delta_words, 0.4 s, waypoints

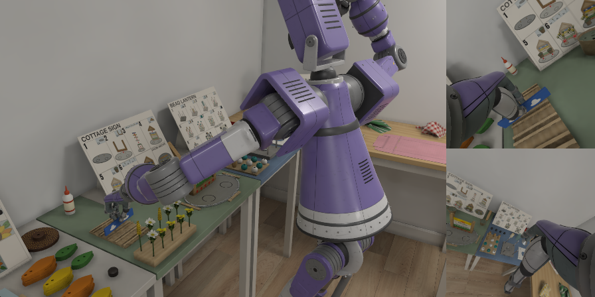R 369 210 1530, 0 100 0, -68 0 73, 96, tips 15 -12 123, 21 106 124, 4 106 125, -13 107 122. L -356 741 1145, -10 99 6, 85 12 -51, 2, tips 15 -39 124, 21 -56 126, 5 -55 125, -10 -40 66. Base. Camera 799, 0 39 92, 100 0 0

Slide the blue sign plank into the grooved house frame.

R right 0 L right 28 up 74 away 33 tipaway 0 close 2t501491497i500505498m500505498r500500500
